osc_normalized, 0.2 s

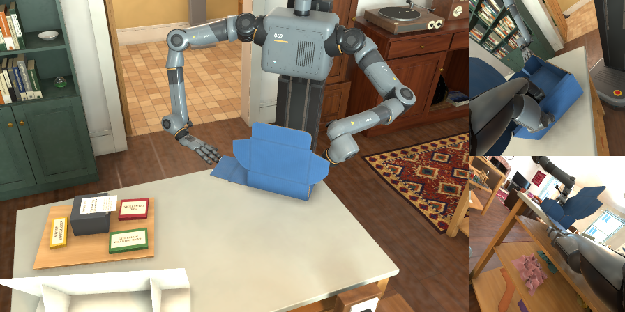R 405 -291 734, 14 36 -92, 31 87 38, 28, tips 58 103 74, 33 143 97, 6 153 102, -22 144 98. L 502 195 847, 2 1 -100, 22 98 2, 3, tips 18 -37 123, 25 -58 124, 6 -54 123, -14 -42 57. Base. Camera 1755 355 1829, -76 -28 -58, -36 93 1

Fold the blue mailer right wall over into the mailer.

[0.001, 0.121, -0.030, 0.000, 0.000, 0.000, 0.41, 0.000, 0.000, 0.000, 0.000, 0.000, 0.000, 0.000, 0.000, 0.000, 0.000, 0.000, 0.000, -0.001, -0.005, 0.007, 0.112, 0.006, -0.001, 1.00, 0.000, 0.000, 0.000, 0.000, 0.000, 0.000, 0.000, 0.000, 0.000, 0.000, 0.000, 0.000, 0.000, 0.000, 0.000]
